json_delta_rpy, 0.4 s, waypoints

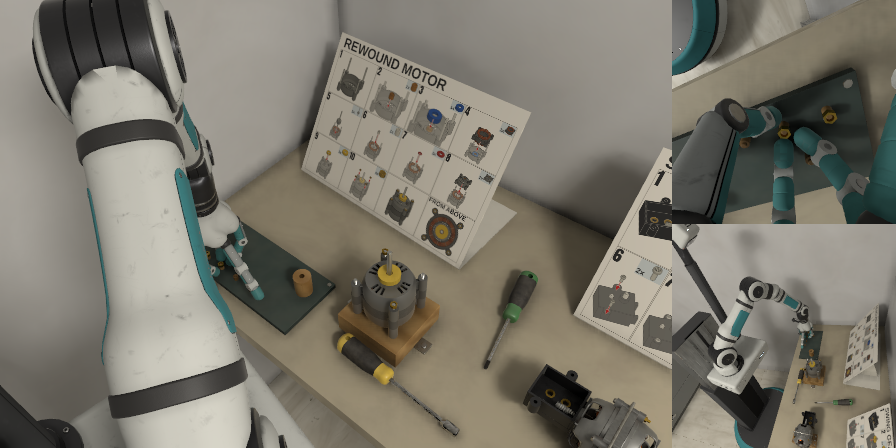R 271 506 26, 0 0 -100, 92 40 0, 18, tips 0 -17 147, 112 -36 129, 10 14 147, -10 13 147, -113 -36 129. Base. Camera 70 -178 817, 39 57 -73, 79 -61 -6

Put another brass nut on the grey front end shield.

{"arm": {"position": {"x": 0.1, "y": 0.1, "z": 0.0}, "grip": 0.00, "thumb": {"thumb_x": 0.0, "thumb_y": 8.0, "thumb_z": 0.1}, "index": {"index_x": -0.4, "index_y": -0.1, "index_z": 0.4}, "middle": {"middle_x": -4.4, "middle_y": -5.8, "middle_z": 0.2}, "ring": {"ring_x": 5.3, "ring_y": -5.8, "ring_z": 0.3}, "little": {"little_x": -0.2, "little_y": 0.0, "little_z": 0.3}}}
